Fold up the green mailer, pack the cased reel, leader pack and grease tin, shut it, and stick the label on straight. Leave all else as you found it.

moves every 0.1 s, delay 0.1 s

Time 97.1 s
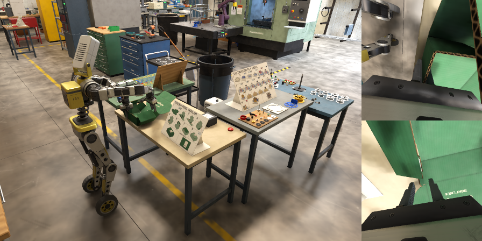C528 R439750766516597518437496578036e421670689 L377770772505600495580499560003e321698821

R502511502501500499500
hold
R500500500500500500500
hold
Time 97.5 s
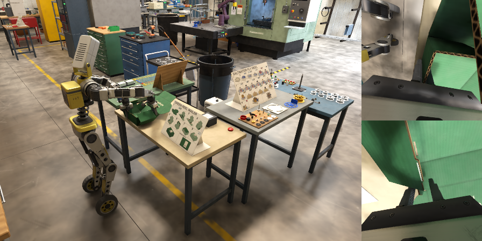C528 R441758767517597519437496578036e421675692 L377770772505600495580499560003e321698821

hold
R501501500500500500464
hold
hold
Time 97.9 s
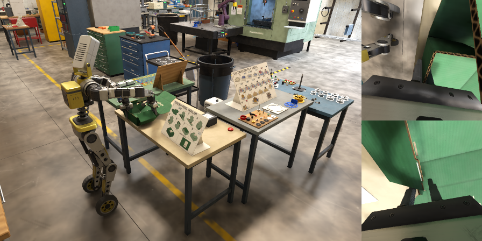C528 R441758767516597519437496578016e421675692 L377770772505600495580499560003e321698821

hold
hold
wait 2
R498500502495504496505
R496500504489509492500
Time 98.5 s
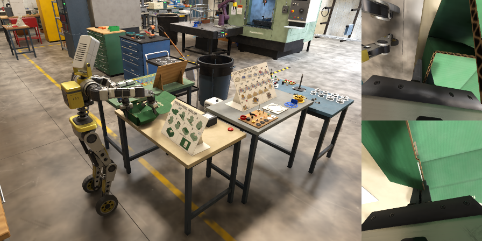C528 R441758767517597518437496578002e421675692 L377770772505600495580499560003e321698821

R494500504487511491500
R492500503488512492500
R489500501489514493500
R484501498492514495500
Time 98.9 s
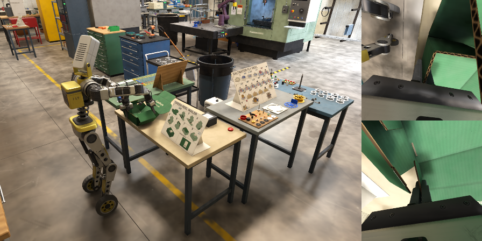C528 R439758768531595499450517585003e417673704 L377770772505600495580499560003e321698821

R477503490502511500500
R472506482511506506500e513492470
R474510479514496508500
R480513480512489506500
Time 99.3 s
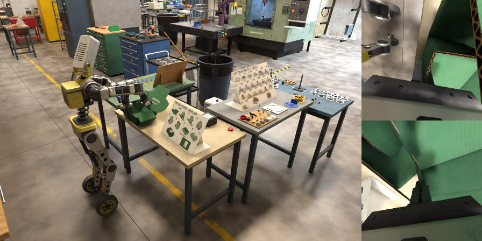C528 R431758764534594495464518592003e417672704 L377770772505600495581499559003e321698821

R485514482510484503500
R488515484508483499500
R491515486507483495500
R493514488506485493500
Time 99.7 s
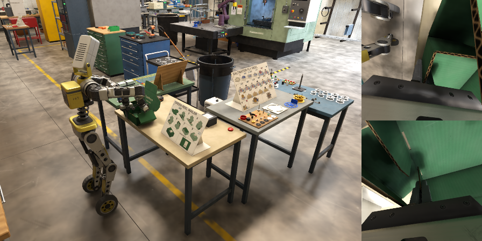C528 R426761757531593517447502585003e422672687 L377770772505600495581499559003e321698821

R495511492504490496500
hold
hold
hold
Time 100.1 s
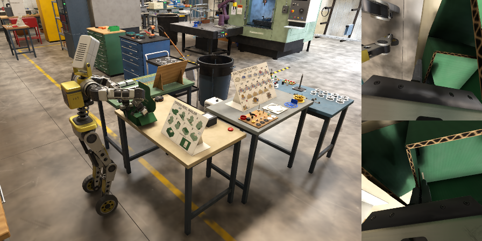C528 R424764754535589529436500577003e422674681 L377770772505600495581499559003e321698821

L499507500500500501540
L499507500500500501540
L499506500500500501540
hold
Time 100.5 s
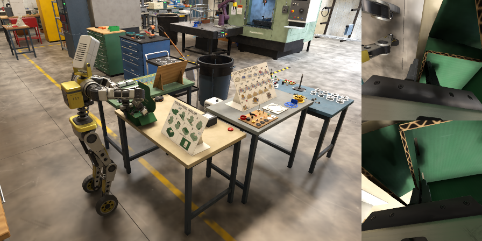C528 R424764754535589528436500577003e422674681 L376772772504600494580500559035e321699820

hold
hold
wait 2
L500486501
L499462502
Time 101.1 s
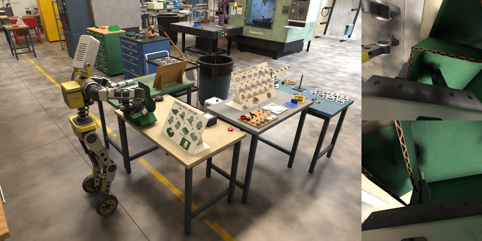C528 R424764754534589528436500577002e422674681 L376772772504600495580500559044e321699820

L498446504500498499500
L498445504500495499500
L499459505499487498500
L501479505499476496500
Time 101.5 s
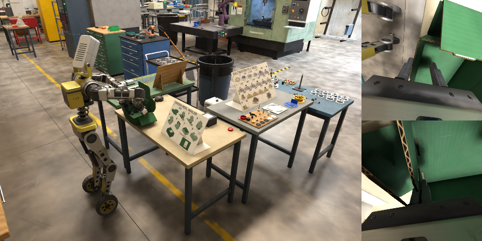C528 R424764754534590528436500577003e422674681 L375753773505600495578499562044e320690825

L502494506499468494500e491499506
L502499505499466494500
L502499505499466494500
L502499505498466493500
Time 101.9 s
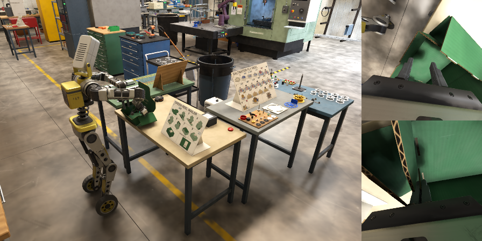C528 R424764754534590528436500577002e422674681 L376747776515599498547495588044e316689827

L502499505499466493500
L502499505499466493500
L502498505499467494500
L502499505499469494500
